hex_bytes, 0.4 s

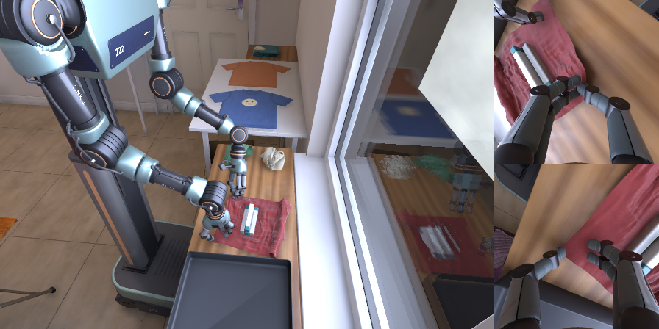R -93 825 568, -2 99 14, 88 -5 47, 31, tips 0 -25 145, 12 23 147, -12 23 147. L -35 814 745, -4 85 -53, -59 41 70, 0, tips 0 9 145, 12 -2 146, -12 -1 147. Base. Camera 846, 1 66 75, 100 -1 0

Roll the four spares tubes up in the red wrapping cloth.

80A7F98398107CA7FDC0C800800800800800800800800800800800800800800800FFF800800800800800800800800800800800800
